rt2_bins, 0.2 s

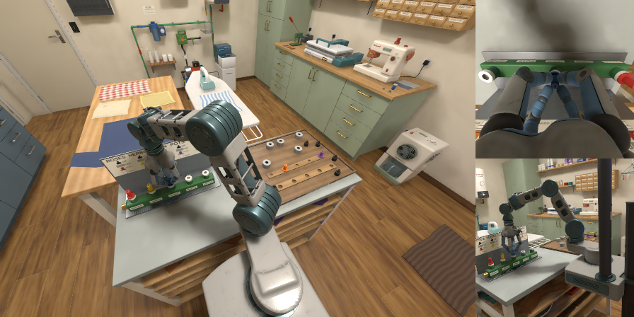R 540 223 122, 0 0 -100, 69 72 0, 18, tips 0 -19 157, 19 0 157, 0 19 158, -18 0 157. Base. Head -23 46. Camera 15 132 704, 64 -27 -72, -39 -92 0

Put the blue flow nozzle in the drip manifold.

0 127 110 143 128 128 128 210 128 124 128 131 128 128 128 132 128 124 128 128 128 128 128 128 128
